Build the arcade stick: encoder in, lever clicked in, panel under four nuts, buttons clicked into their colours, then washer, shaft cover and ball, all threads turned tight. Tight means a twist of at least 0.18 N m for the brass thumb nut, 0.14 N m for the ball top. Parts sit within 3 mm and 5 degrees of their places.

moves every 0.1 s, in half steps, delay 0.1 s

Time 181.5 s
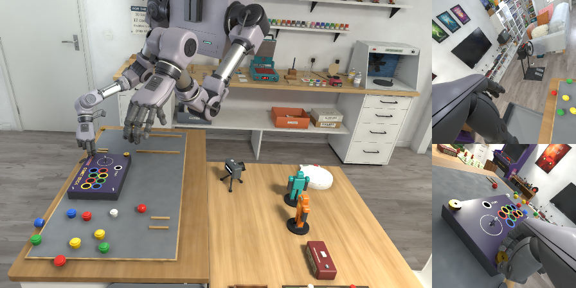C529 R370695562500600500528500404014t510533623i522562625m505562625r488542556l472539551e417617634 L461592427500600500559500581096t515512623i526395624m505394625r484394622l460398603e497601496

R501498498500514500500
R500498500500514500500t516550465r500501499l500501500
R500498500500514500500
R501498498502514501500
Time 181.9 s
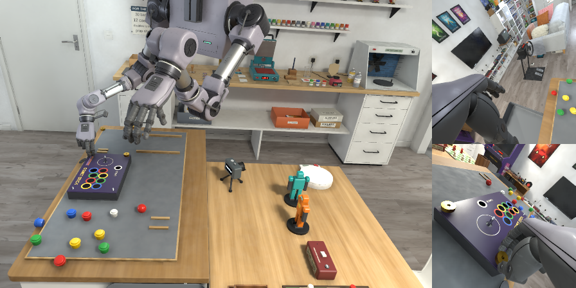C529 R370695562501600500517499401014t510533623i522562625m505562625r488543556l472540551e419617636 L461592427500600500559500581096t515512623i526395624m505394625r484394622l460398603e497601496

R501498498502514501500
R500498500499516502500t517550465
R500498500499516502500
R500498500500514500500
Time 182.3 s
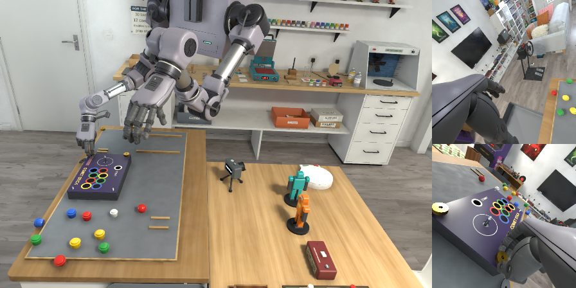C529 R370695562500600500508500400015t511532623i522562625m505562625r488543555l472540551e421617637 L461592427500600500559500581096t515512623i526395624m505394625r484394622l460398603e497601496

R501498498500514500500
R501498498500516500500
R501498498500516500500
R501498498500516500500
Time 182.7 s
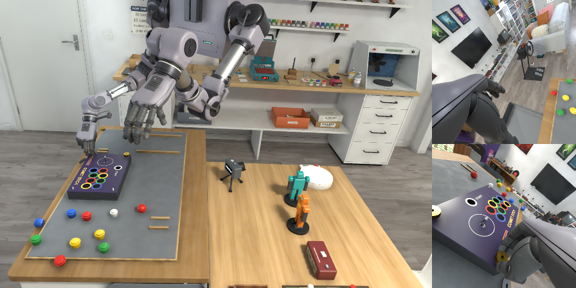C529 R370695562500600500497500400015t512532623i522562625m505561625r488543555l472540551e423618638 L461592427500600500559500581096t515512623i526395624m505394625r484394622l460398603e497601496

R503498499500514500500t517551464i498472486
R503498499500514500500
R503498499500514500500
R503500499500510500500
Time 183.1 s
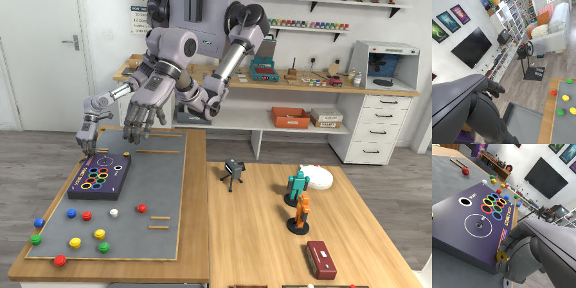C529 R370694562500600500489500401015t513532624i522563625m505561624r488543555l472540551e425618639 L461592427500600500559500581096t515512623i526395624m505394625r484394622l460398603e497601496

R503500499500506500500
hold
hold
R503498499500510500500
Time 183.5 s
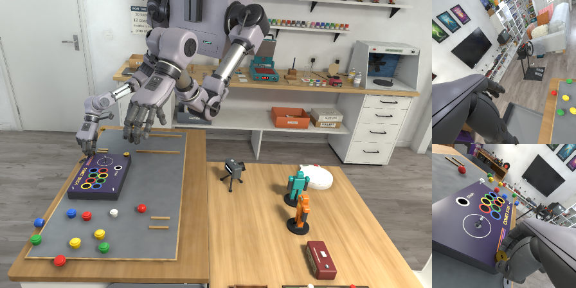C529 R370694562500600500486500401015t514532624i522563625m505561624r488543555l472540551e426618639 L461592427500600500559500581096t515512623i526395624m505394625r484394622l460398603e497601496

R503498499500516500500
R503498499500518500500
R503498499500518500500
hold
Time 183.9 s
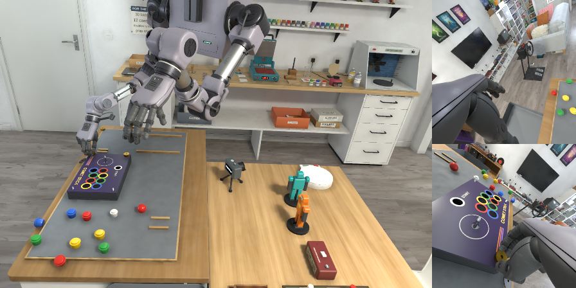C529 R370694562500600500477500403015t514532624i522563625m505561624r488543555l472540551e428619639 L461592427500600500559500581096t515512623i526395624m505394625r484394622l460398603e497601496

hold
R505498497501504498500
hold
hold
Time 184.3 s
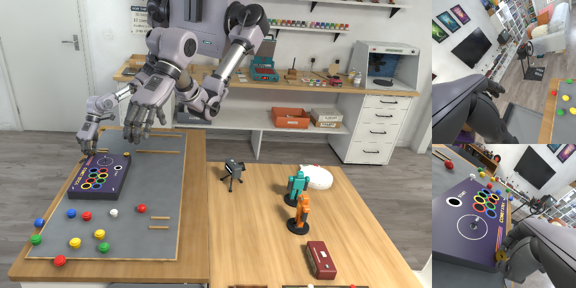C529 R370694562500600500474500403014t514532624i522564625m505560624r488543555l472540551e429619639 L461592427500600500559500581096t515512623i526395624m505394625r484394622l460398603e497601496

Rt513542476i498477490m500481489
Rt505516495i499492498m500493497
Rt500499500i500501500m500501500
hold
Ri500501500
Rt501501499i500501500m500500499
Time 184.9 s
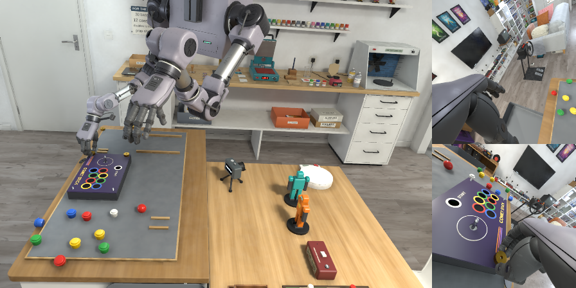C529 R370694562500600500474500404020t512529624i522565625m505563625r488543555l472540551e430619639 L461592427500600500559500581096t515512623i526395624m505394625r484394622l460398603e497601496

Rt502499499i500503500m500502499
R502502501t502495500i501507500m500507500r500499503l500499502
Rt503492500i501508500m500510500r500497506l500499504
Rt501494501m500507501r500498507l500499504
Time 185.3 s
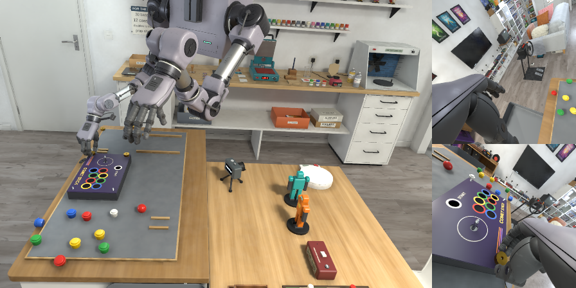C529 R370694562500600500473500404029t514525624i523570625m505568624r488542557l472540552e430619639 L461592427500600500559500581096t515512623i526395624m505394625r484394622l460398603e497601496

R500498500t500498500i500502500m500502500r500499506l500499504
R500484500t500501500i500499500r500500504l500499504
R500470500i500498500m500499500r500500503l500499503
R499462502l500499502
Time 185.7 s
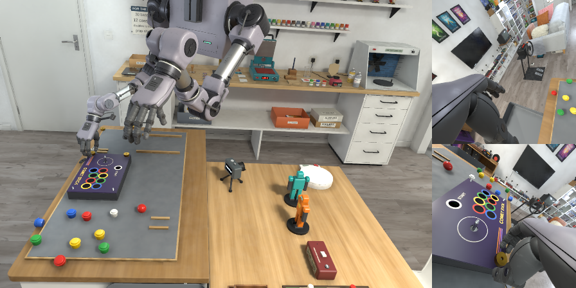C529 R370693562500600500473500404036t515521624i523573625m505572625r489540564l473538557e430619639 L461592427500600500559500581096t515512623i526395624m505394625r484394622l460398603e497601496

R500464500
R500478500
hold
hold
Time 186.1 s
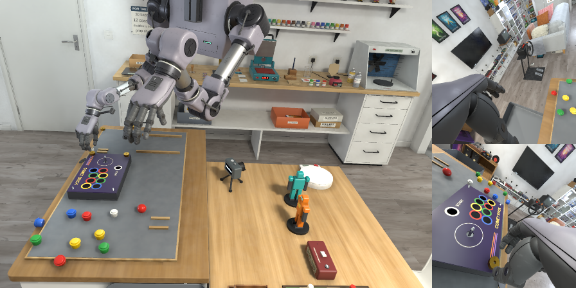C529 R370686562500600500473500404034t515522624i523572625m505572625r489541566l473538559e429617643 L461592427500600500559500581096t515512623i526395624m505394625r484394622l460398603e497601496

hold
B499499499
B499496492
B498491477
B496485461
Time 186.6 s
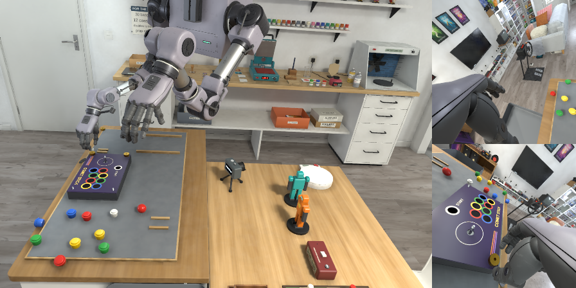C529 R369686567500600500470500405034t515522624i523572625m505572625r489541566l473538559e429617646 L456591429500600500562500579096t515512623i526395624m505394625r484394622l460398603e493601498

B493479448
B492475438
B491473431
B491473430
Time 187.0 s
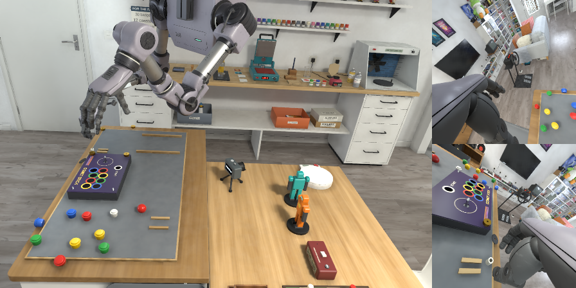C529 R362686595500600500456500410034t515522624i523572625m505572625r489541566l473538559e433617660 L427591445500600500573500568096t515512623i526395624m505394625r484394622l460398603e478601505

B492474435
B493477442
B494481452
B496487467
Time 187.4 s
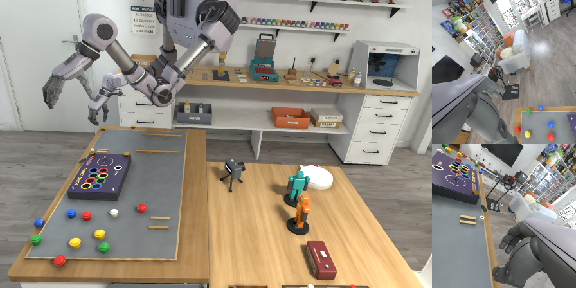C529 R361686633500600500439500421034t515522624i523572625m505571625r489541566l473538559e445617685 L393592473500600500585500552096t515512623i526395624m505394625r484394622l460398603e452601524

B498494483
hold
hold
hold
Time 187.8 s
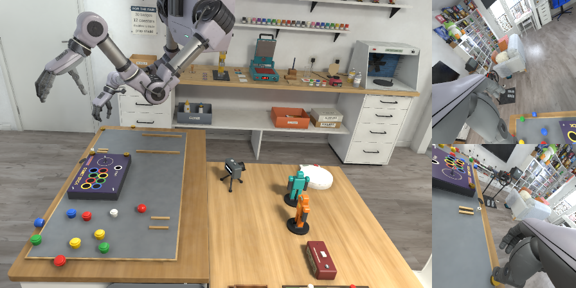C529 R361686638500600500436500423034t515522624i523572625m505571625r489541566l473538559e447617688 L389592477500600500587500549096t515512623i526395624m505394625r484394622l460398603e450601526

hold
hold
R493508508500496500500
R485518518500488500500
R473530531500480500500
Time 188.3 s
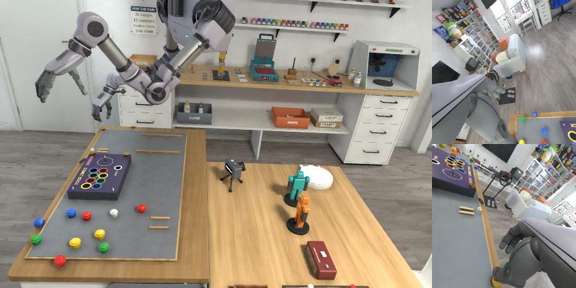C529 R361688639500600500438500421034t515522624i523572625m505571625r489541566l473538559e445617688 L389592477500600500587500549096t515512623i526395624m505394625r484394622l460398603e450601526

R466538537500476500500
R470532534500480500500
R479520525499486502500
R492510512
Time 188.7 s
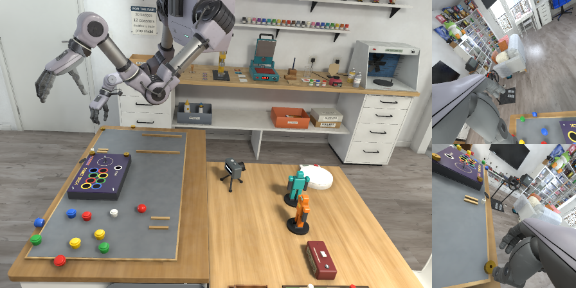C529 R354694646500600500451500413034t515522624i523572625m505571625r489541566l473538559e435615689 L389591477500600500587500549096t515512623i526395624m505394625r484394622l460398603e450601526

R496504505500498500500
hold
R500500500
hold
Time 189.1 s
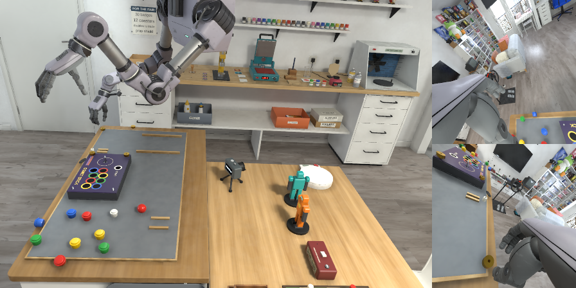C529 R353695647500600500453500412034t515522624i523572625m505571625r489541566l473538559e434615689 L389592477500600500587500549096t515512623i526395624m505394625r484394622l460398603e450601526

hold
hold
R505510497
R510522495
R513534494
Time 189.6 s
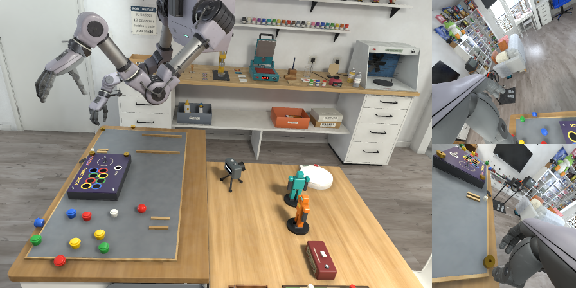C529 R355698646500600500453500412034t515522624i523572625m505571625r489541566l473538559e435616688 L389592477500600500587500549096t515512623i526395624m505394625r484394622l460398603e450601526

R510540495
R508536496
R503526499
R500514500
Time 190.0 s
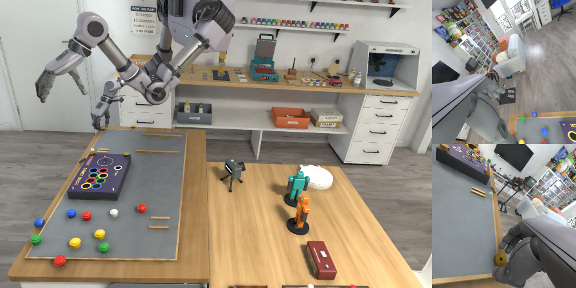C529 R356705645500600499453500412034t515522624i523572625m505571625r489541566l473538559e435617684 L389591477500600500587500549096t515512623i526395624m505394625r484394622l460398603e450601526

hold
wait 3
Ri500499500m500499500
Rt500504500i500496500m500496500
hold
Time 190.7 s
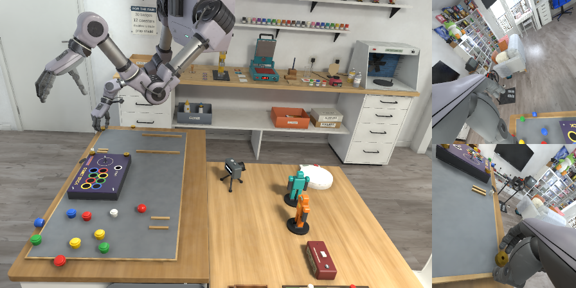C529 R356706645500600500453500412034t515522624i523571625m505571625r489541566l473538559e434618683 L389592477500600500587500549096t515512623i526395624m505394625r484394622l460398603e450601526

Ri500496500m500496500
Rt500503500i500496500m500496500
Ri500496500m500496500
Rt500503500i500496500m500496500
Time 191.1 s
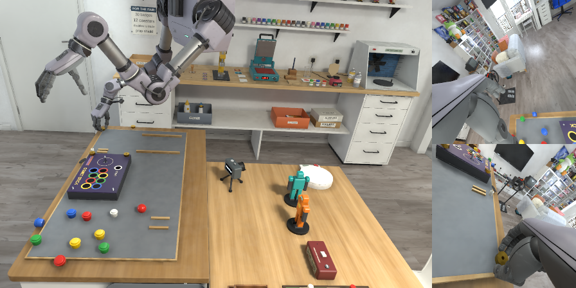C529 R356706645500600500453500412023t515527624i522565625m505565625r489541566l473538559e434618683 L389592477500600500587500549096t515512623i526395624m505394625r484394622l460398603e450601526

Rt500503500i500496500m500496500
Rt500499500i500496500m500498500
Rt500504499i500499499
Rt501510498i500497499m500497499r500500497l500500498
Rt501516496i500496498m500495497
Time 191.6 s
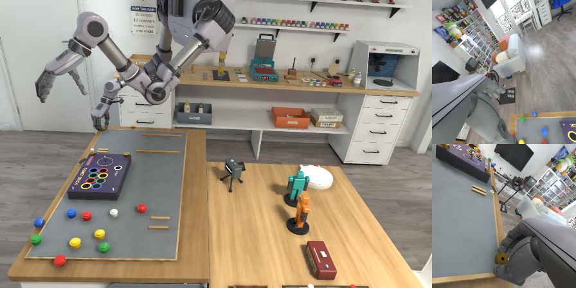C529 R356705645500600500453500412021t515527624i522562625m505563625r489541566l473538559e434618683 L389592477500600500587500549096t515512623i526395624m505394625r484394622l460398603e450601526

R500496500t501514496i500494498r500500497l500500497
R500480500i499492498m500493497r500500497
R503458499500502500500l500500498
R513434487500510500500r500500497l500500498
